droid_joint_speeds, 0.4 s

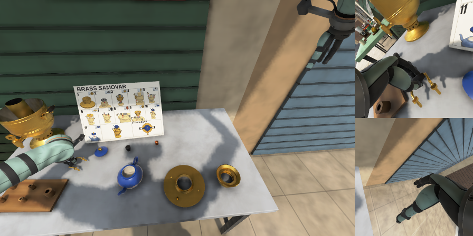R joints 130 87 -99 90 -143 123 -142, 520 -440 480, 1 0 -100, 50 -87 1, 81, tips 13 -10 103, 18 89 104, 3 90 105. L joints 48 62 -55 83 65 -92 143, 552 424 38, 11 -12 -99, -27 -96 9, 14, tips 13 -25 104, 21 -51 105, 6 -52 105. Torso joints 220. Base. Camera 163 -9 629, 73 -9 -67, -10 -99 2

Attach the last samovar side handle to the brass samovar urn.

[0.00, 0.00, 0.00, 0.00, 0.00, 0.00, 0.00, 0.00, 0.000, 0.000, 0.000, 0.000, 0.000, 0.000, 0.000, 0.000, 0.000, -0.19, 0.48, 0.00, 0.66, -0.36, -0.04, 0.05, 1.00, 0.000, 0.000, 0.000, 0.000, 0.000, 0.000, 0.000, 0.000, 0.000, 0.000, 0.000, 0.000, 0.000]
